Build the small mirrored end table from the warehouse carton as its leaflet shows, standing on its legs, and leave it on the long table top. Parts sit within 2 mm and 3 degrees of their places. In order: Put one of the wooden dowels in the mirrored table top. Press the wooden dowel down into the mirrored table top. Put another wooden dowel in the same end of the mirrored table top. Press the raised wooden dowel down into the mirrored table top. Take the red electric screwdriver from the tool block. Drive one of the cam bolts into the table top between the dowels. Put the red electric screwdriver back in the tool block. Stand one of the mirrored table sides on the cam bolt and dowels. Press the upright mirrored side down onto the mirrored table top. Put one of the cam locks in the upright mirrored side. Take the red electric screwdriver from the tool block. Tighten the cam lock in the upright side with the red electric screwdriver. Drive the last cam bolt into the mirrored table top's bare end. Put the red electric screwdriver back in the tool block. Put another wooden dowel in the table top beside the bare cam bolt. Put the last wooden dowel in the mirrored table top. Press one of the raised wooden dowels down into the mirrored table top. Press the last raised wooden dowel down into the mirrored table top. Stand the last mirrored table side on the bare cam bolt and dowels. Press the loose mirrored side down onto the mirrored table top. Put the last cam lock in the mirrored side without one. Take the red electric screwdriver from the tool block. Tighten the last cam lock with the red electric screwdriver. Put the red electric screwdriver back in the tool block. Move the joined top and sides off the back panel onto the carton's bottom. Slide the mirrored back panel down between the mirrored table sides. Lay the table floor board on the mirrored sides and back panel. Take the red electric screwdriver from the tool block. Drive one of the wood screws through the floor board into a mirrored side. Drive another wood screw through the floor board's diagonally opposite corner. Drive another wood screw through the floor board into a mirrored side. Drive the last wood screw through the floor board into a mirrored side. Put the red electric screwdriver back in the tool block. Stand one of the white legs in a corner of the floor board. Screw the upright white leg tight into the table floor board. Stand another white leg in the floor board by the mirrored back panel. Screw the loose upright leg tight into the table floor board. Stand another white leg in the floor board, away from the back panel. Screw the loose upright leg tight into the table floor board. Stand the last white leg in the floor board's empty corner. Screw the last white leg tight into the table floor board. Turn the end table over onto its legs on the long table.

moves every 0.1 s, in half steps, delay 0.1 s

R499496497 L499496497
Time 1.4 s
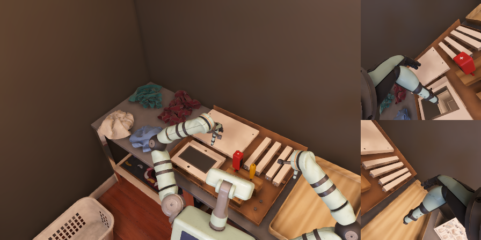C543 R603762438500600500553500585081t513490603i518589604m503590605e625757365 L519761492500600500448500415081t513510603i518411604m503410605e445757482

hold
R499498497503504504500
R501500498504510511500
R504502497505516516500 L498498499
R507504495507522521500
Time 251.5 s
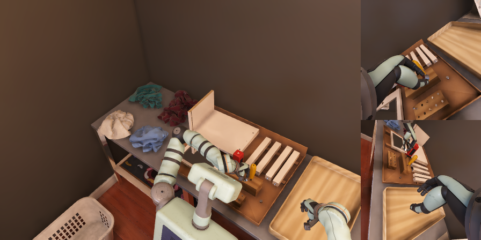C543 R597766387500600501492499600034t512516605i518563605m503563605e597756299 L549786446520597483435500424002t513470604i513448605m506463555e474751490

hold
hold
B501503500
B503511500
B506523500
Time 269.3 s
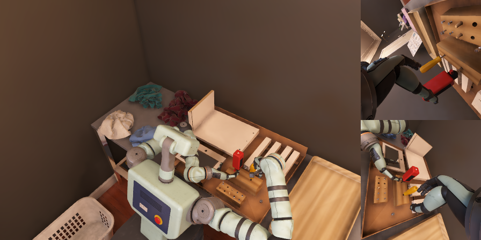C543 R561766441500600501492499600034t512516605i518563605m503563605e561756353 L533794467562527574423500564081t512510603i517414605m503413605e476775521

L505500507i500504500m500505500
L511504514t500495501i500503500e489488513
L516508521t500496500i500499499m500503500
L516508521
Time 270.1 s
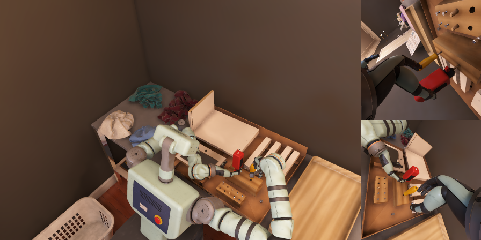C543 R561766441500600501492499600034t512516605i518563605m503563605e561756353 L538797473562527574423500564071t513502604i517419607m504418605e473773525

Li500499499
Li501499499
Li501497499
Li501496498
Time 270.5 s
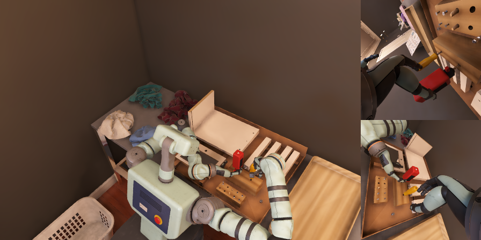C543 R561766441500600501492499600034t512516605i518563605m503563605e561756353 L538797473562527574423500564071t513503605i518421607m504418605e473773525

Lt500498500i500493498
Lt500494501i500496499m500502500
L500498504500502500500t500493501i500497499m500503500
L507502512t500494501i500499500
L517506524499502502500t500504499i500500499m500499500
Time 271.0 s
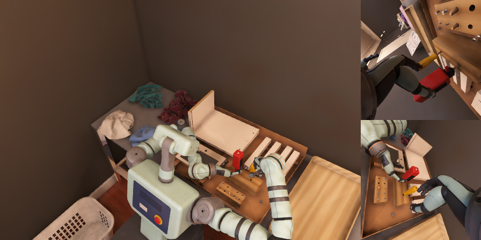C543 R561766441500600501492499600034t512516605i518563605m503563605e561756353 L538797473562527573424500565065t513498605i518420607m504420605e472773525

L527510536499504502500i500497499
L531512542500504500500i500497498m500498500e477488524
L529512541500504500500i500499499e479490521
L526510537500504500500e483494516
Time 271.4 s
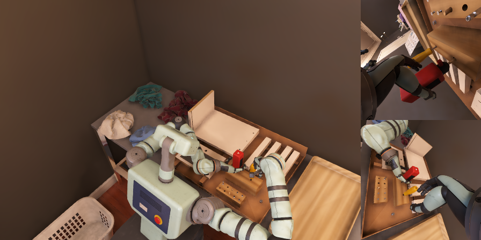C543 R561766441500600501492499600034t512516605i518563605m503563605e561756353 L545800481564528572425500566071t513502604i518418606m504419605e469771529

L522508529
L516506521
L511502514
L504500506
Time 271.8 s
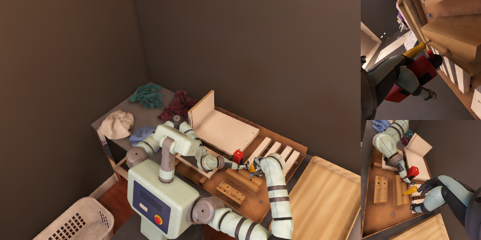C543 R561766441500600501492499600034t512516605i518563605m503563605e561757353 L550803487565528571426500567072t513503604i518418605m504419605e466771532

L499498502
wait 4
Lt500494500i500505500m500505500
hold
Lt500494500i500505500m500505500
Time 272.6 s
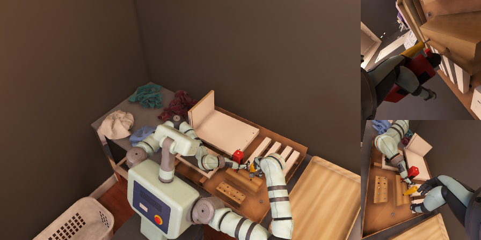C543 R561766441500600501492499600034t512516605i518563605m503563605e561756353 L551803488565528571426500567070t513502604i518419605m504419605e466771532

Lt500494500i500505500m500505500
Lt500494500i500505500m500505500
Lt500494500i500505500m500505500
Lt500495500i500505500m500505500
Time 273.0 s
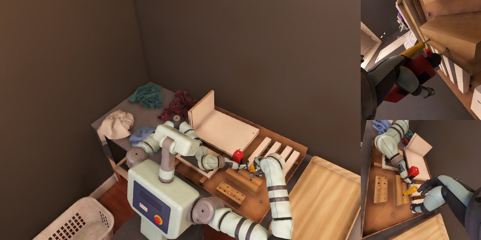C543 R561766441500600501492499600034t512516605i518563605m503563605e561756353 L551803488565528571426500567055t513494604i518426605m504426605e466771532

Lt500495500i500505500m500505500
Lt500495500i500505500m500505500
Li500505500m500505500
Lt500496500i500505500m500505500
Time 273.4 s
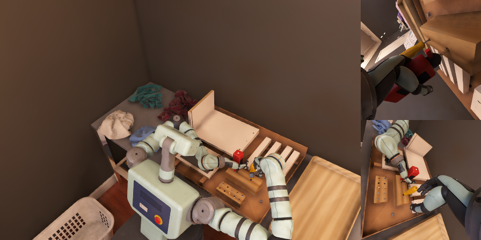C543 R561766441500600501492499600034t512516605i518563605m503563605e561756353 L551803488565528571426500567043t513488604i518432605m504432605e466771532

Lt500496500i500505500m500505500
Lt500496500i500505500m500505500
Lt500496500i500505500m500505500
Lt500496500i500505500m500505500
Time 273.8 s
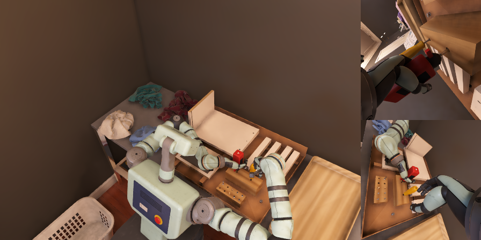C543 R561766441500600501492499600034t512516605i518563605m503563605e561756353 L551803488565528571426500567033t513484604i518438605m504438605e466771532

Lt500496500i501500500m500505500
Lt500501500i500499500m500505500
Lm500505500
Lm500505500
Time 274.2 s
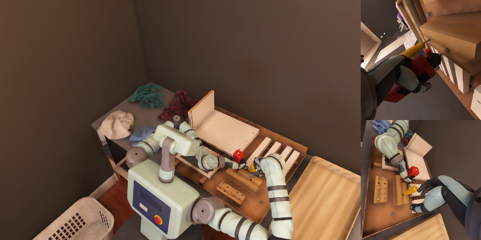C543 R561766441500600501492499600034t512516605i518563605m503563605e561756353 L551803488565528571426500567026t513481604i518440605m504444605e466771532

Lm500505500
Lm500506500
Lm500506500
Lm500506500
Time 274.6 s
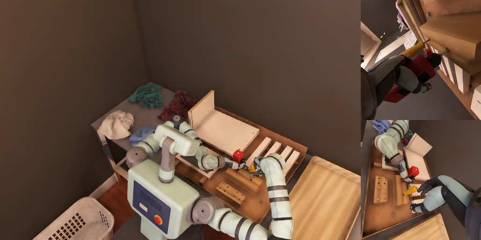C543 R561766441500600501492499600034t512516605i518563605m503563605e561756353 L551803488565528571426500567025t513482604i518440605m504450606e466771532

Lt501489498i500507498m500503498
Lt503468488i499521493m500509494
Lt506454474i499531486m501515490
Lt507454470i499530484m501517489
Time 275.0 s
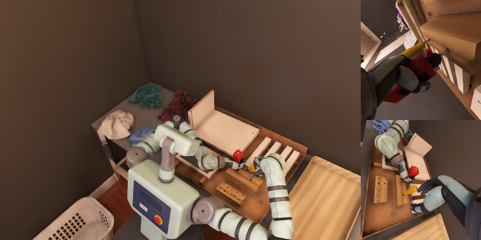C543 R561766441500600501492499600034t512516605i518563605m503563605e561756353 L551803488565528571426500567015t513477603i517445604m504454605e466771532

Lt507458473m501515491
Lt506460475i499528486m501513493
Li499527487m501512494
Lt506459473
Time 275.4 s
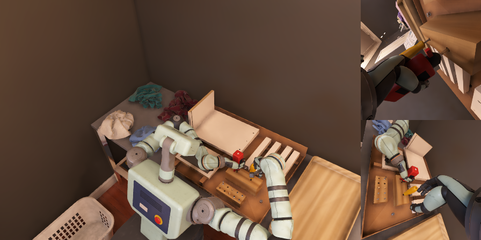C543 R561766441500600501492499600034t512516605i518563605m503563605e561756353 L551803488565528571426500567009t513474602i518448602m504457601e466771532

hold
Lt498487501i499522490m501513488
Li499523487m501515486
Lm501513488
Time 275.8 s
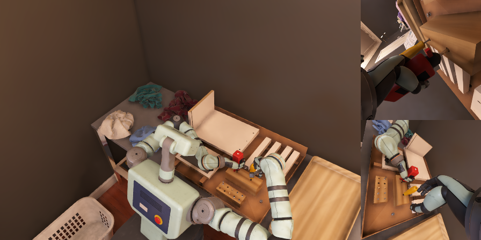C543 R561766441500600501492499600034t512516605i518563605m503563605e561756353 L551803488565528571426500567013t512480604i518449602m504460599e466771532

Lt499477496m501510492
Lt500478497
Lt500480498m501511492
Lt500480498
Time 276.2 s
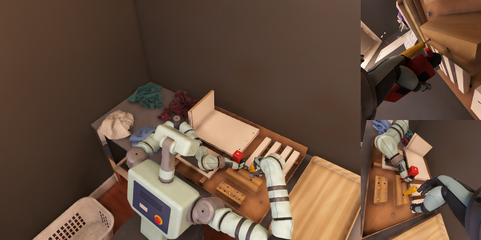C543 R561766441500600501492499600034t512516605i518563605m503563605e561756353 L551803488565528571426500567014t511481606i518450600m504460597e466771532

hold
hold
hold
hold
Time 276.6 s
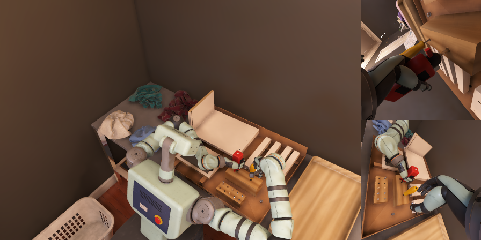C543 R561766441500600501492499600034t512516605i518563605m503563605e561756353 L551803488565528571426500567016t511483607i518449600m504459597e466771532

hold
hold
hold
hold
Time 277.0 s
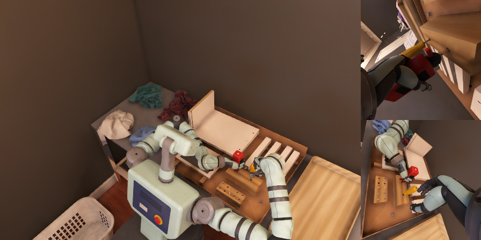C543 R561766441500600501492499600034t512516605i518563605m503563605e561756353 L551803488565528571426500567017t511483607i518449600m504459597e466771532

hold
hold
hold
R499504515t500505500i500495500m500495500 L497490501
